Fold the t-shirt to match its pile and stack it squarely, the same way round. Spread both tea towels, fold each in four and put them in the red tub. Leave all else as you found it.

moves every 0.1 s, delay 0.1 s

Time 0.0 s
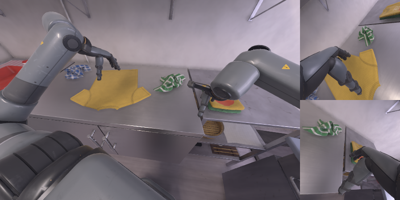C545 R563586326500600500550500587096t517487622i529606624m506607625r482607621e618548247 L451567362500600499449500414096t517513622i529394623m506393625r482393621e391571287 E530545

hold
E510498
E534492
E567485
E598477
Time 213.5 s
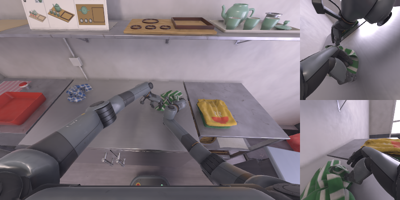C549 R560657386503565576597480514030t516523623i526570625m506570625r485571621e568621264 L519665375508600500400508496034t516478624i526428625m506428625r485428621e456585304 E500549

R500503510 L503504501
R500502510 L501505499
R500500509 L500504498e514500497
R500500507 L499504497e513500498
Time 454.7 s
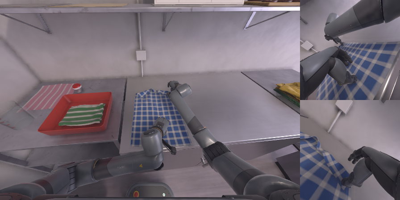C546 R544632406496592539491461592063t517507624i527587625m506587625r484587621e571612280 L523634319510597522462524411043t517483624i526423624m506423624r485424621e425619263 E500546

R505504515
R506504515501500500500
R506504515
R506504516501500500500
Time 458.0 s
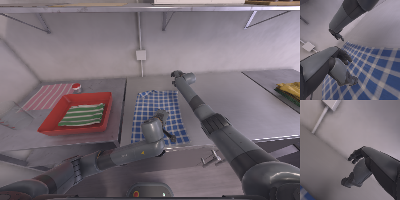C546 R554625431493589545485455588064t517507624i527587625m506587625r484587621e568592300 L523628329509597522463523410054t517489624i527419624m506418624r484418621e428618268 E500546

R496500488499493500500 L498496528503499499500t500502500i500497500m500497500r500497500e500493512
R494501484498492500500 L497496532502499499500t500502500m500498500r500498500e502493512
R493501481498492500500 L497496535502499499500t500502500m500498500r500498500e503493513
R492500479498492499500 L497496538503498499500t500502500i500499500r500498500e503492514
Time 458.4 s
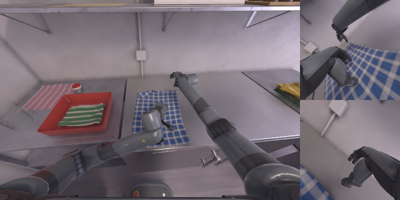C546 R551625425489590542476457587064t517507624i527587625m506587625r484587621e574595296 L522626342510596525465527410058t517491623i527416624m506416624r484416621e428615273 E500546

R492500478498492499500 L496496540503498499500t500502500i500498500m500498500r500498500
R491501477498492500500 L496496541503499499500t500502500m500498500r500498500
R491501477498492500500 L496497542503499499500t500502500i500498500m500498500r500498500
R491501478498491500500 L496497542503499499500t500502500i500498500m500498500r500498500
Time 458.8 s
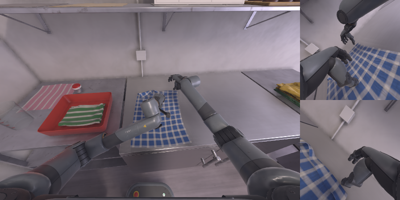C546 R547625415485591538465459585064t517507624i527587625m506587625r484587621e581600290 L520625360510595529467531411062t517493623i527414625m506414624r484413621e431611279 E500546

R492501479498491500500 L495498542503498499500t500502500m500498500
R494501482497492499500 L496499540503498499500t500503500i500498500m500497500r500498500e507489515
R494501485497492499500e513497496 L497498538503499498500i500498500m500498500e507488515
R495502488498494500500 L497499535503499499500t500503500i500497500m500498500r500498500
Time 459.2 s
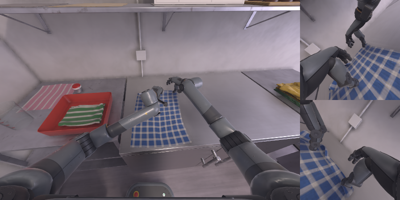C546 R544626406482593533454462581064t517507624i527587625m506587625r484587621e586601286 L519624378511594533469534411067t517495623i527412625m506411624r484411621e434607286 E500546

R496503490499496500500 L497500531503499499500r500498500
R497506491499497500500 L498501529503499499500t500502500i500498500m500498500r500498500
R497507492499498499500 L498503527502499499500t500502500m500498500r500498500
R497508494499499499500 L498505525502499499500i500499500
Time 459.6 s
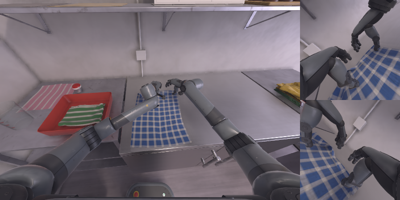C546 R542628401481593531449464578064t517507624i527587625m506587625r484587621e590601284 L518624392512593536471538412072t517498623i528409625m506409624r483409621e438602292 E500546

R497508495499499500500 L498506524i500499500r500498500
R498507496499498500500 L499507520502499500500m500499500r500499500
R499506498 L499506516502499500500
R500505499 L499506512
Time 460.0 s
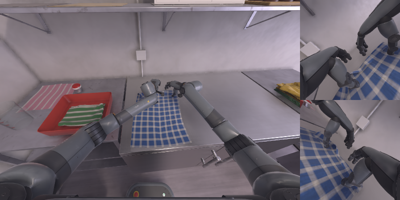C546 R541631399481594529448465578064t517507624i527587625m506587625r484587621e590602282 L517626401512592538472540412074t517499623i528408625m506408624r483407621e444599295 E500546

R500505499 L499505509
R500504499 L499505506
R500504499 L499504505
R500504499 L499504504
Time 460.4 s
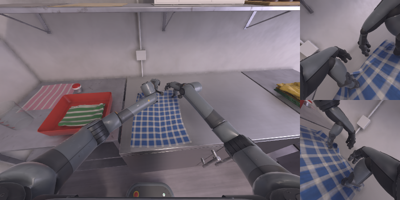C546 R541633399481594529447465578063t517507624i527587625m506587625r484587621e590602282 L517629406512592539473540413074t517499623i528408625m506407624r483407621e447598296 E500546

R500505500t500499500 L500504503
Rt500498500
hold
Rt500497500
hold
L500501502
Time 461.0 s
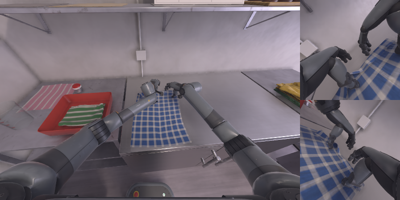C546 R542633399481594529447466578063t517508623i527587625m506587625r484587621e590602283 L517630407512591539473541413074t517499623i528408625m506407624r483407621e448597297 E500546

L499501510501499499500
Rt501496500 L498500518
L496500520502499500500
L496500518502499500500
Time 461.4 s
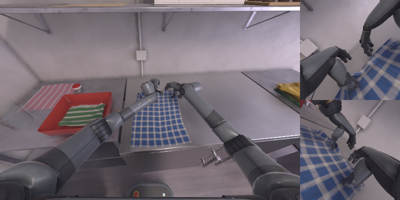C546 R542633399481594529447466578063t516508623i527587625m506587625r484587621e590602283 L517630411512591540474542413074t517499623i528408625m506407624r483407621e451596298 E500546

L495501515501499499500
L494500512501498499500
Rt500496500 L490500509502497500500
L485500507502496500500
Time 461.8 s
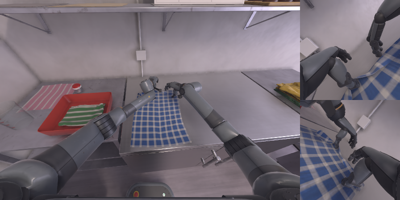C546 R542633399481594529447466578063t517507623i527587625m506587625r484587621e590602283 L515630417512590542476544413074t517499623i528408625m506407624r483407621e456592300 E500546

L480501506501496500500
Rt500495501 L479500505501496500500
L479500505502497500500e487502500
Rt501495500 L480500504502497500500
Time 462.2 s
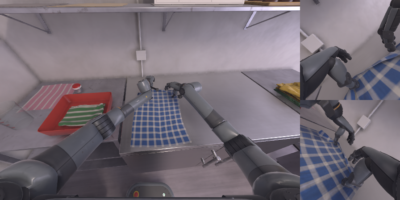C546 R542633399481594529447465578063t517507624i527587625m506587625r484587621e590602283 L507630420510589545481546413074t517499623i528408625m506407624r483407621e453593300 E500546

L481500503501497500500
L481501503501497499500
L481500503502497499500
L480500503502496500500
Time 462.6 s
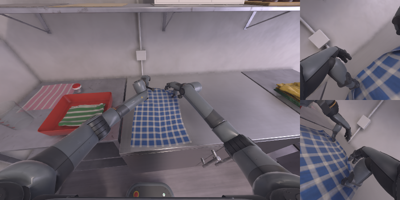C546 R541633399481594529447465578064t517507624i527587625m506587625r484587621e590602283 L498630422508588547485548413074t517499623i528408625m506407624r483407621e448594299 E500546

L480501503501497500500
L481500503501497500500
Rt501495499 L481500503502497500500
L482500504502498500500
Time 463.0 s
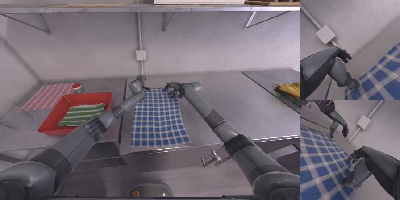C546 R542633399481594529447465578064t517507624i527587625m506587625r484587621e590602283 L489630423506587550490550414074t517499623i528408625m506407624r483407621e444596298 E500546

L481499504502498500500
Rt501495500 L481499504501498500500
L482497504501498500500
Rt501495500 L484495505501498500500
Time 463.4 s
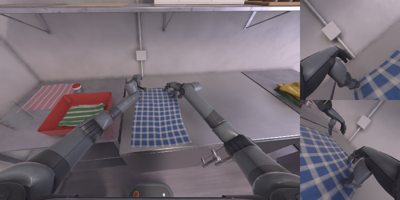C546 R542633399481594529447465578064t517507623i527587625m506587625r484587621e590602283 L481629424504585552493552415074t517499623i528408625m506407624r483407621e440597297 E500546

L490497503501498500500
hold
L500501501
hold
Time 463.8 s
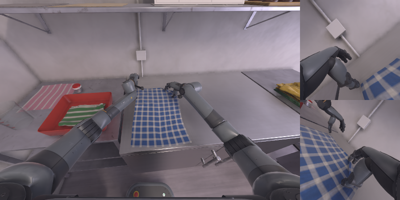C546 R542633399481594529447465578064t517506623i527587625m506587625r484587621e590602283 L476628426503585553495553416074t517499623i528408625m506407624r483407621e439596297 E500546

Rt500495500
L500500500t500498500i500501500r500501500
R499501500t500494500 L501497499498499500500t500499500m500501500
R498497501500502501500t500493500i500501500m500501500r500501500 L502494497495499500500t500497500i500503500m500503500r500503500e492494503
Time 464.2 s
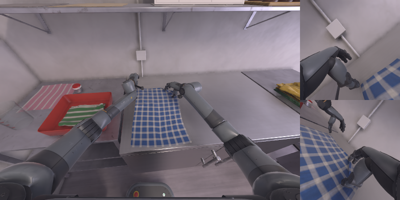C546 R541633399481594529447466578064t517506623i527587625m506587625r484587621e590602283 L476628426503585553495553415074t517498623i528408625m506407624r483408621e439596297 E500546

R496493503501503501500 L503491495493499500500t500496500m500501500r500503500
R493490505502503501500t500499500i500501500 L503491493492498501500t500489500i500506500m500503500r500505500
R489491507503503501500t500503500m500501500 L505492491490498501500t500496500i500504500m500505500
R486496508503504501500t500504500 L505496489488498500500t500492500i500505500m500504500r500505500
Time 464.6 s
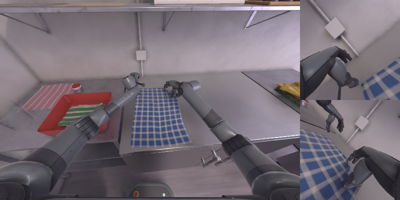C546 R539629401481593531451464579071t517500623i527588625m506588625r484588621e588603283 L477624422501590543497543410063t517491624i527413625m506410624r484412621e436594298 E500546

R481500511502505501500t500504500 L506499489487497500500t500501500i500502500m500502500r500502500
R477501514502505501500 L506501489486497500500t500499500i500503500m500504500r500504500
R479500514502505501500 L507503488485497500500t500496500i500503500m500502500
R484500513502505501500 L507505487485497500500t500499500r500502500
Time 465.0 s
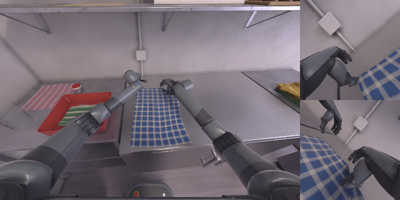C546 R531629406481592535457461581067t517505623i527588625m506588625r484588621e580604286 L480625417500597524500524403057t517489624i527417625m506415624r484416621e437590300 E500546

R491502512501505500500 L508506486486498500500t500499500r500502500
R496505511501504500500 L508507487488498500500t500494500i500504500m500503500r500502500
R498506509501503500500 L507508489489498500500t500499500i500502500m500502500
R499506508500503500500 L505508492491499500500t500498500i500502500m500501500
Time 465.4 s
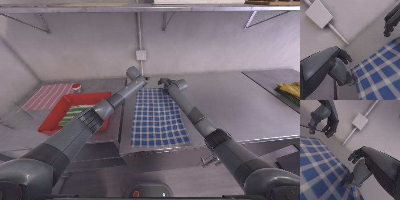C546 R527631411483591537463459583067t517505623i527588625m506588625r484588621e573604289 L483628410500600504503504400050t517485624i527420625m506417624r484419621e442588303 E500546

R503503510500503500500 L503504495t500502500i500499500m500503500r500501500
R505501513501503500500
R508500514502503500500
R510500512501503500500
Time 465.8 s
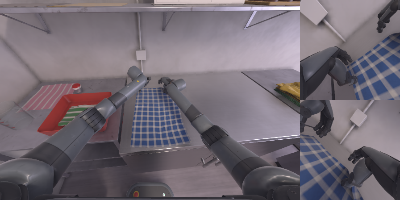C546 R528632416485591538466459585067t517505623i527588625m506588625r484588621e569602292 L485629408500600498504498400049t517486624i527420625m506419625r484419621e444587303 E500546

R512500511501504501500
R513500509501504501500
R515500507501504500500
R517500506502504500500
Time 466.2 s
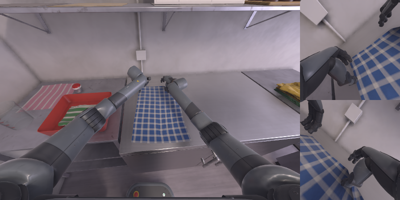C546 R534631421486590540472457586067t517505623i527588625m506588625r484588621e568599294 L484629408500600499504499400050t517486624i527420625m506420625r484420621e444587303 E500546

R519500506501504500500
R520500505501504500500 L500500500
R520500506501504500500
R520500506501504500500
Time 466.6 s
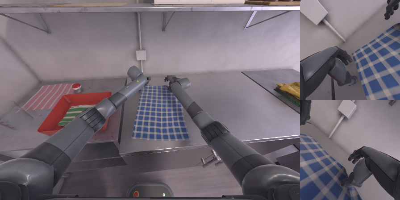C546 R541631423488590542476456587067t517505623i527588625m506588625r484588621e569599295 L484629408500600499504499400050t517486624i527420625m506420625r484420621e444587303 E500546

R520500506501504500500
R521500506501504500500
R521499507501504500500t499499500
R521499508501504500500
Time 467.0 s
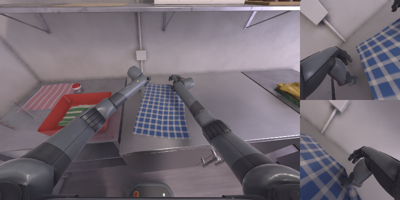C546 R551631426491589544482455587066t517505623i527588625m506588625r484588621e570597296 L484629408500600499504499400050t517486624i527420625m506420625r484420621e444587303 E500546

R519497508501503500500
R517494508501503500500
R510495505
hold
